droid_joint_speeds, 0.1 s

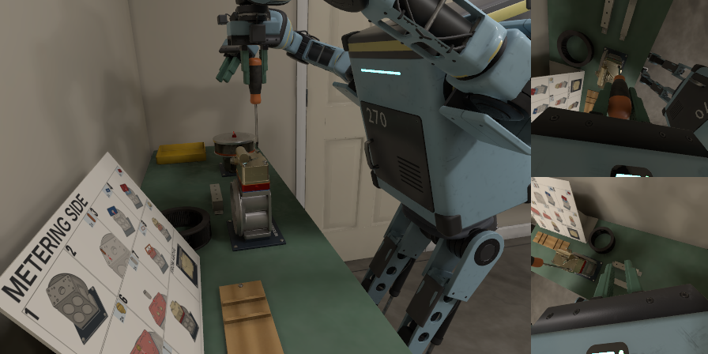R joints 144 73 -102 121 -81 66 18, 466 -282 1212, 54 35 -77, 54 -84 0, 20. L joints 139 0 -93 77 -58 94 -8, 412 -72 1220, 0 -1 -100, -100 -9 0, 29. Torso joints 476. Base. Camera 556 735 1276, -19 -92 -35, -98 21 -3

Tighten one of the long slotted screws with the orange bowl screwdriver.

[0.00, 0.00, 0.00, 0.00, 0.00, 0.00, 0.00, 0.82, 0.18, -0.02, -0.25, -0.01, 0.23, -0.16, 1.87, 0.90, 0.001, 0.000, 0.000, 0.00]
